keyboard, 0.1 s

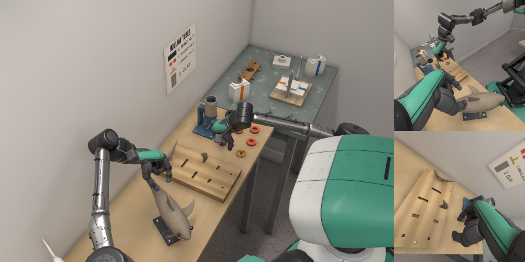R 94 924 890, 20 98 5, -68 10 72, 16, tips 15 25 124, 15 68 125, 6 44 74, -10 41 66, -21 39 60. L -106 837 656, 27 92 -29, -72 -1 -69, 15, tips 15 -26 125, 16 -68 126, 6 -43 70, -10 -41 65, -22 -39 58. Base. Camera 1056, 0 69 72, 100 1 0

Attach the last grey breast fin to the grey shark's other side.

R> a8 f1 w1 i3 q2 x1 L> a3 r2 s1 i2 q2 j3
